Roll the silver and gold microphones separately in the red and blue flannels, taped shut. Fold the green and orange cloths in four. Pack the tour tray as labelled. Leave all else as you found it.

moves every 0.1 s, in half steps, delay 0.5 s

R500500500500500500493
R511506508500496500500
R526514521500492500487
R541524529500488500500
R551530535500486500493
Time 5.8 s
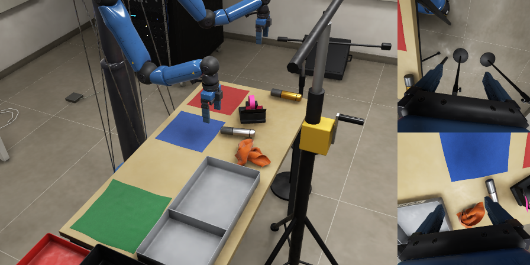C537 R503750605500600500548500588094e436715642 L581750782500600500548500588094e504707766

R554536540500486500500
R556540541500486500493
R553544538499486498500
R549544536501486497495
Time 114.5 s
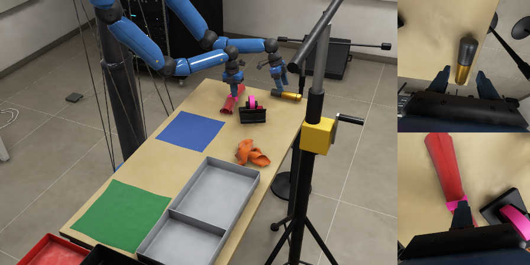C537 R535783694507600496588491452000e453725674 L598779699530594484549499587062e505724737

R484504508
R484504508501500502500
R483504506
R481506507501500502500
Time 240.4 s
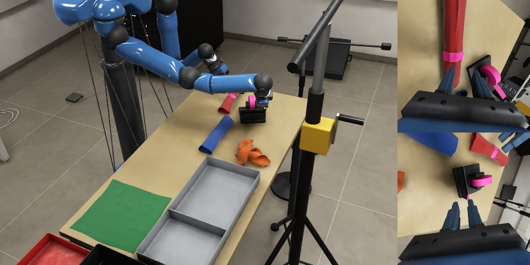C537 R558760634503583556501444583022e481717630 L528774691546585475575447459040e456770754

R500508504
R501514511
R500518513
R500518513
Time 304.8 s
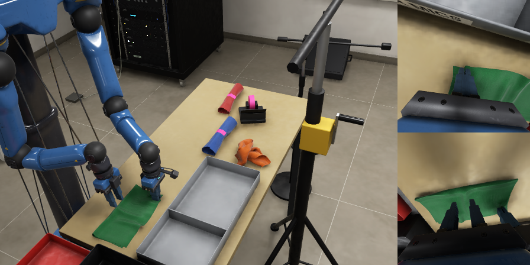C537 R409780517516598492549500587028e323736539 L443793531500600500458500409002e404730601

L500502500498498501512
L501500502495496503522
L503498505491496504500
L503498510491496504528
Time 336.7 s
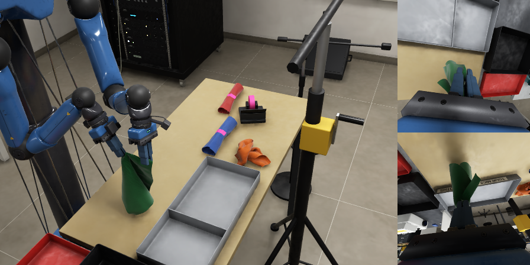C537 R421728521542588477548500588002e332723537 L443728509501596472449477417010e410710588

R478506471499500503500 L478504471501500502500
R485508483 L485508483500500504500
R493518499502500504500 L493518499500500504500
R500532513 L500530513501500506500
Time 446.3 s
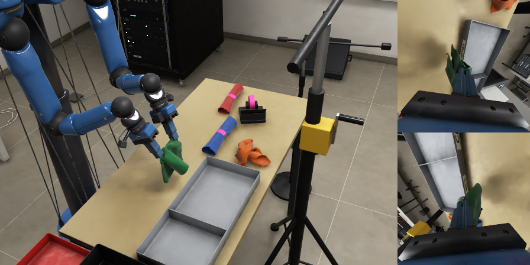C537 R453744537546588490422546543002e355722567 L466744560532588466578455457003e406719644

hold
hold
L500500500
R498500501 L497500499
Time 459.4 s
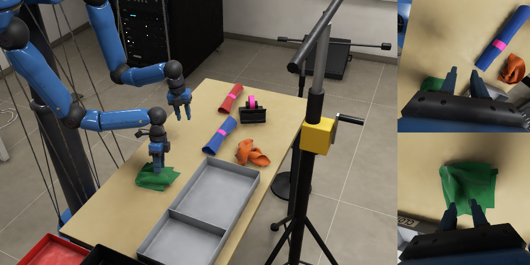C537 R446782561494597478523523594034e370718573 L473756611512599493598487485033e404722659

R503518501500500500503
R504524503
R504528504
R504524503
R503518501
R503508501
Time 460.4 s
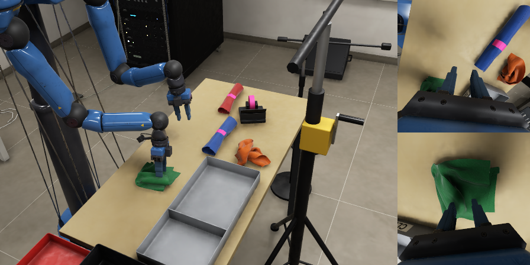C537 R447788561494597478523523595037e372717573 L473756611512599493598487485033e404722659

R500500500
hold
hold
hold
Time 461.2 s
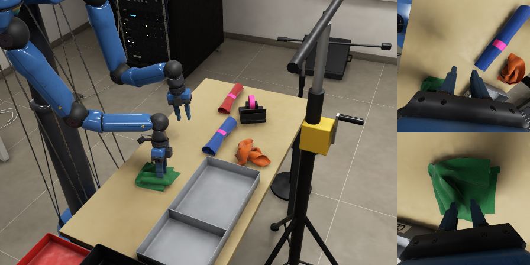C537 R447790561494597477523523594031e372717573 L473756611512599493598487485033e404722659

R499500494500500500493
R499500494
R496500493500500500493
R496500493500500500493
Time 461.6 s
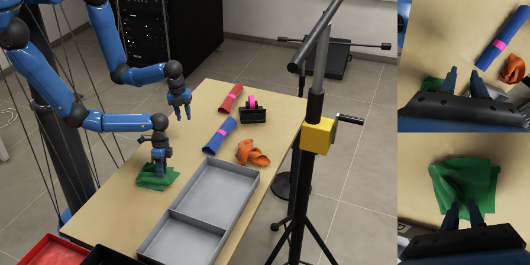C537 R447790561494597477523523594026e372717573 L473756611512599493598487485033e404722659

R497500495500500500495
R499500494
R498502492
R496502493
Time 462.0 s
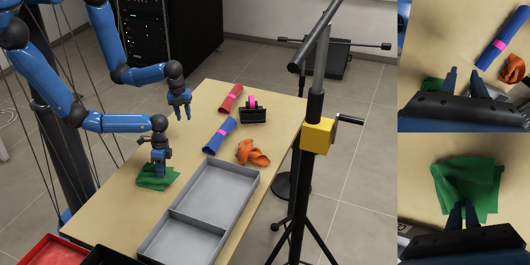C537 R447790560494597477523523594014e372717573 L473756611512599493598487485033e404722659

hold
R499500498
hold
hold
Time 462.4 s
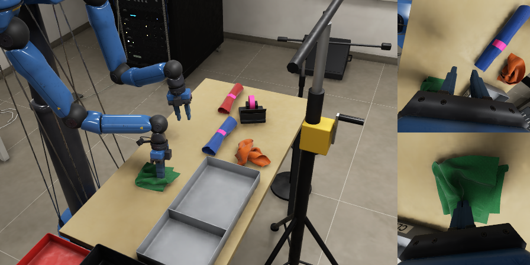C537 R446790558495597478523523594002e371718572 L473756611512599493598487485033e404722659

R499490498505502502500
R499478498512506501500
R499474494513508500500
R497478490515508499500
R496480487519510493500
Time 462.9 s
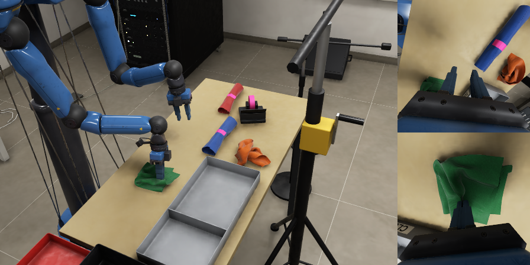C537 R446790557494597478523523594002e371718572 L473756611512599493598487485033e404722659

R493486481520512490500
R492490475521514489500
R493494472522514487500
R490504471524516486500
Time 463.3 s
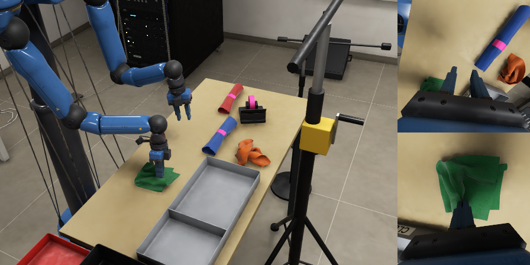C537 R446787557494598483526518595002e371718571 L473756611512599493598487485033e404722659

R490510471525516487500
R492516475524514490500
R493516481519510493500
R496510488509506496500
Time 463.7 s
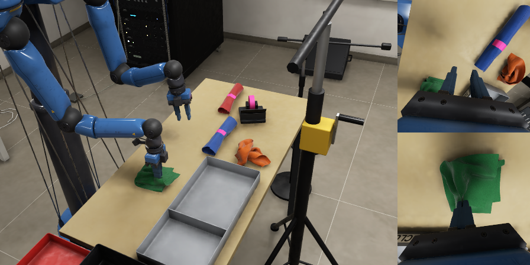C537 R445783552499600500536500593002e367719567 L473756611512599493598487485033e404722659

hold
R500500500500500500500
hold
hold
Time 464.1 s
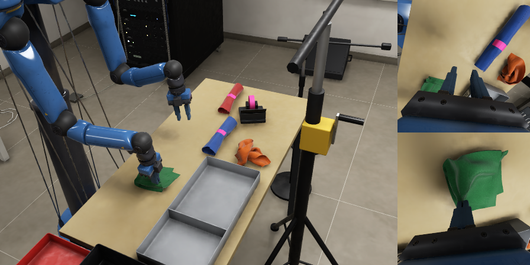C537 R443785546510598518545479587002e363720564 L473756611512599493598487485033e404722659

R502502499504502498500
R504506498507502496500
R505510497507502496500
R507512496508504498500
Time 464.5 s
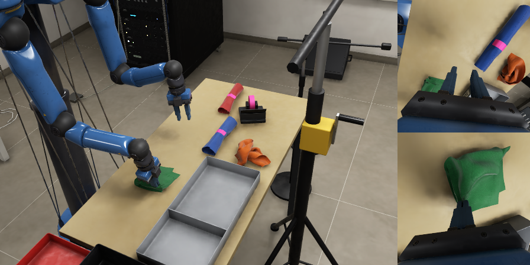C537 R442786545512597522547475585002e362720563 L473756611512599493598487485033e404722659

R505510497508504498500
R504508498505502497500
hold
R500500500502500499500
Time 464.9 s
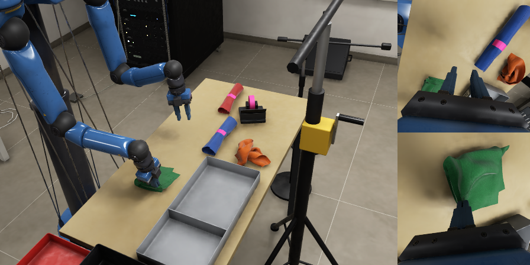C537 R443787544513596525547472584002e362720562 L473756611512599493598487485033e404722659

hold
hold
R500500500500500500510
R500500500500500500507
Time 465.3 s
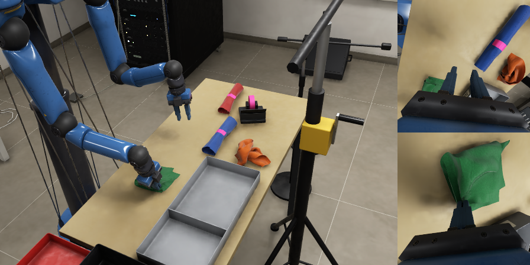C537 R444790544516594529549467581002e364719561 L473756611512599493598487485033e404722659

hold
hold
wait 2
R500498500500500500508
hold
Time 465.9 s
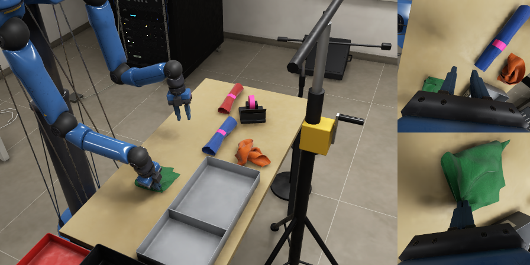C537 R444790544516594530548466581002e364719561 L473756611512599493598487485033e404722659

hold
hold
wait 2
R500498500
R499490498
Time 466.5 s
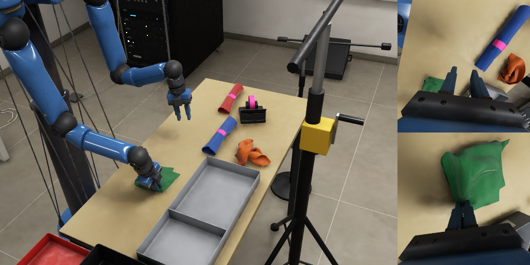C537 R444789544516594530548466581008e364719561 L473756611512599493598487485033e404722659

R497482495
R493472490500500500503
R492464488500500500506
R488458486496498500500
R486452480490494498510
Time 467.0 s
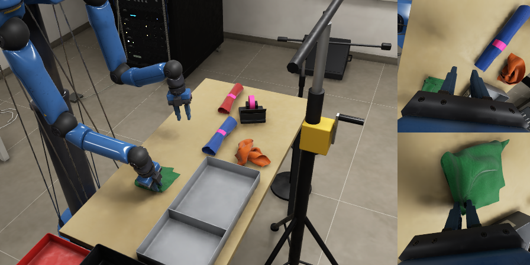C537 R444789544516594530548466581016e364719561 L473756611512599493598487485033e404722659

R481448476486490498500
R478446475481488498514
R480452479481490498500
R485464483486492498500
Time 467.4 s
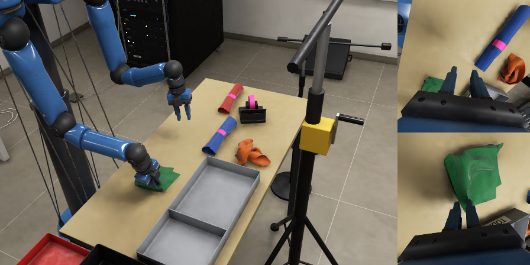C537 R443783542516594530548466581016e363720561 L473756611512599493598487485033e404722659

R490480489493494499500
hold
hold
hold
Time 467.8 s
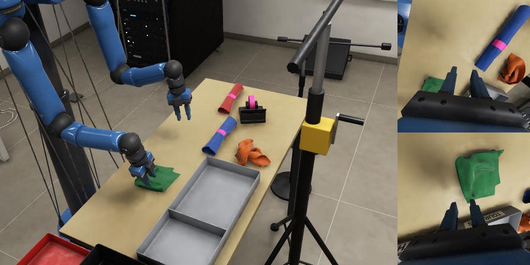C537 R440774537516596522543473586030e359721562 L473756611512599493598487485033e404722659

hold
B499504500
B498511500
B497520500
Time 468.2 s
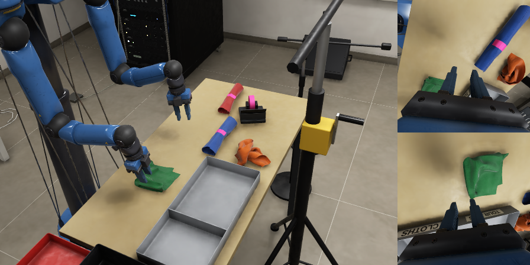C537 R437767534516598515538480590030e357721563 L473756611512599493598487485033e404722659

R503498505498500501500 B496528500
B495535501
B494540501
B493545501
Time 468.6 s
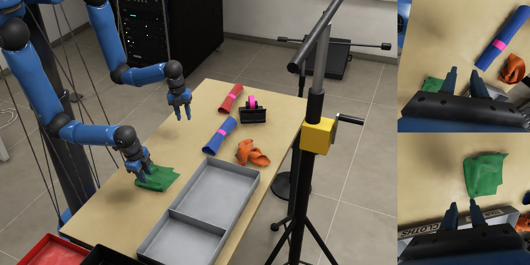C537 R437767535516598515538480590030e358721564 L473756611512599493598487485033e404722659

B493548501
B493550501
B492551500
B492552500
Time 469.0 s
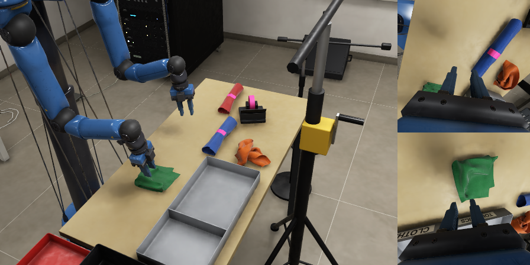C537 R441767545516598515538480590030e362721574 L477756622512599493598487485033e408722670

B492551501
B493549501
B494545501
R499500498 B494539501
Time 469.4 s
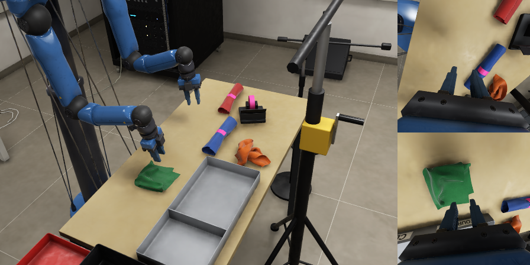C537 R449767566516598515538480590030e370721595 L485756643512599493598487486033e415722690

B495533500
B496527500
B497521500
B498513500
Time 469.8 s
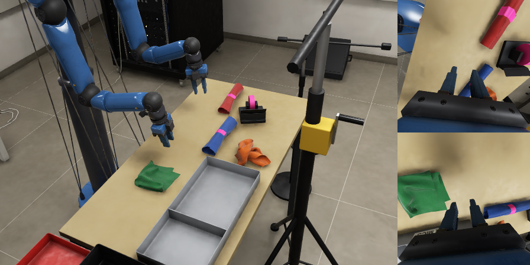C537 R457767588516598514538481591030e378721616 L493756665512599493598487486033e423722712

hold
hold
hold
hold
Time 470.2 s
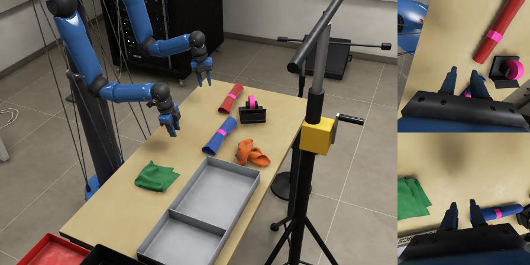C537 R463767603515598514538481591030e383721631 L499756680512599493598487486033e429722727

hold
hold
hold
hold
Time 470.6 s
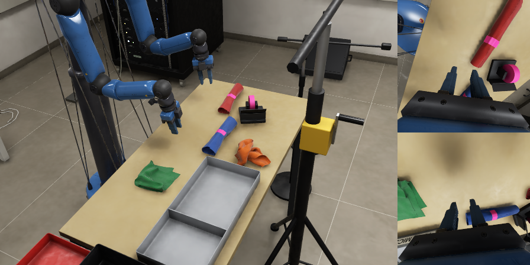C537 R464767607515598514538481591030e385721634 L500756684512599493598487486033e430722730

hold
hold
R513492494496502497500 L505492488497494499500
R528484493494506496497 L512484480496488500500
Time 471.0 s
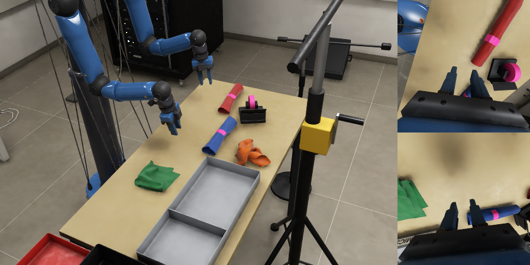C537 R464767606516598515538480590030e384721634 L500756683512599493598487486033e430722730

R538478492492508493500 L518480473491484500500
R548474489489510492500 L522476469489480501500
R553468485487512491500 L524472463489476501500
R556466483487514491500 L526468458488474499500
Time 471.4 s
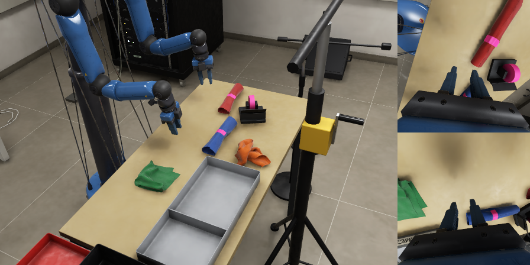C537 R464767606516598515538480591030e385721634 L500756683512599493598487486033e430722730

R560464481486514489500 L528466453488472499500
R564462481483514488497 L529464452487470500500
R567460482483516488500 L531464451484470499500
R567460482485516488500 L532464453484470499500
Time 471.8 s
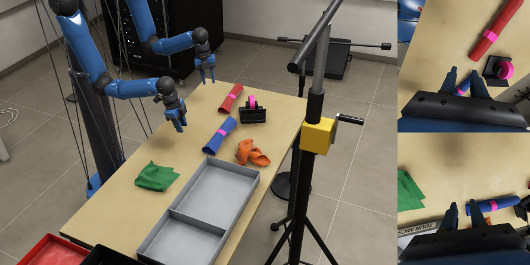C537 R472763604521598507542485589027e389720633 L503752677513599488599487499033e434721727

R564460481486514489500 L533464454487470500500
R563460482484514490497 L530464453487470500500
R560462481484514490500 L527466455486472498500
R555466484486512489500 L525468461488474499500
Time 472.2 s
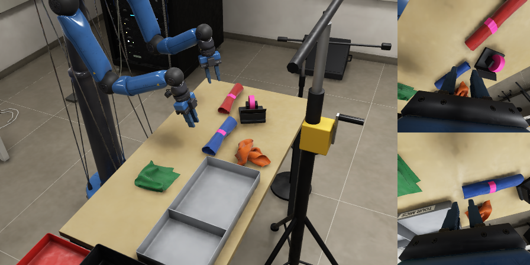C537 R485755600528596493551491586024e397717632 L510744667516597483597488521033e441719721

R547468487488512490500 L523472466491478500500
R541472488489510492497 L521476470491482500500
R533478490493508495500 L515480477493486499500
R524484495494504496500 L512486483495488498500
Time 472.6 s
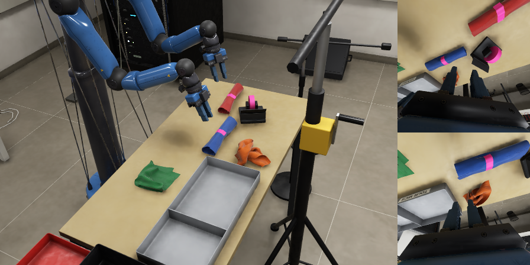C537 R500746595534592478560496580021e406713631 L517736656521595476589491545033e448715715

R513490498496502497500 L506492490
R502498499
hold
hold
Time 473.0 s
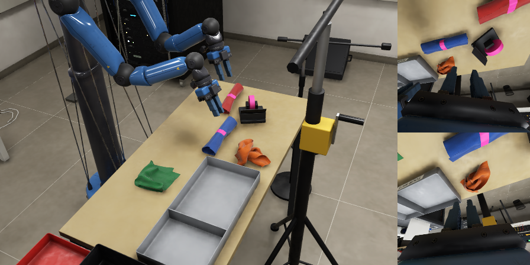C537 R510740592537587468566499575018e414709631 L521731649525593474581495559033e452712710

hold
R500506500e500508500 L500506500e500508500
R500520500e500522500 L500520500e500522500
R500534500e500536500 L500534500e500536500
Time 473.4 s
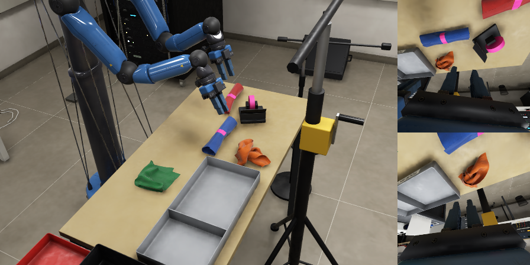C537 R515737591538585464569500573018e417707631 L524728646528592472576496564033e453711708

R500544500e498542501 L500544500e499542503
R500554500e496544502 L500554500e496544504
R500548500e498542501 L500548500e497542504
R498540501e500540500 L498540501e500540500
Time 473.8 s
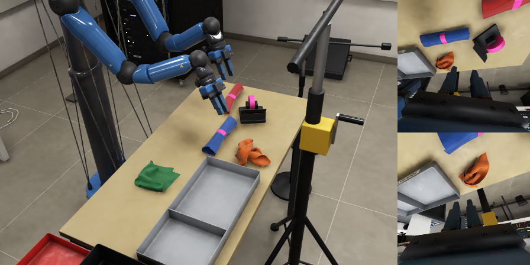C537 R515738591538585464569500573018e417708631 L524729646528592472577496564033e453711708

R498534501e500540500 L498534501e500538500
R498540501e498540501 L498540501e500540500
R500538500e500540500 L500540500e500540500
R500538500e500540500 L500538500e500540500
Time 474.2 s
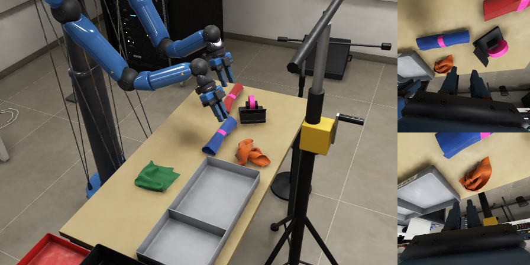C537 R515748591538585464569500573018e417716631 L524739646528592472577496564033e453720709

R500538500e500540500 L500536500e500540500
R500538500e500540500 L500538500e500540500
R500532500e502540499 L500532500e502538499
R498520501e502532499 L500520500e504530498
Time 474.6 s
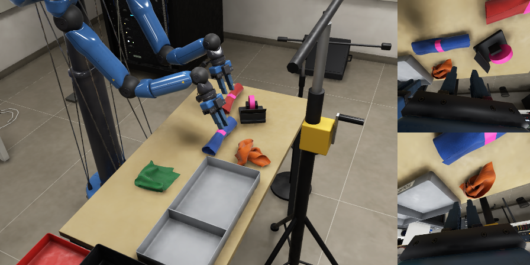C537 R514757591538585464569500573018e416725631 L524748646528592472577496564033e453729709

hold
hold
hold
hold
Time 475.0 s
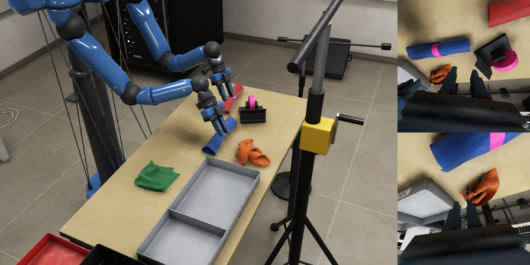C537 R515765591538585464569500573018e416734631 L524756646528592472577496564033e453738709

hold
R507512496499502498500
R513522494
R518530491496504497500
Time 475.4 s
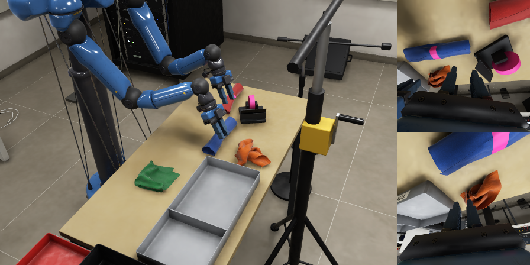C537 R515768591538585464569500573018e417738631 L524759646528592472577496564033e453742708

R521534489496504497500
R520536490496504497500
R519536488496504497500
R516530492498502496500
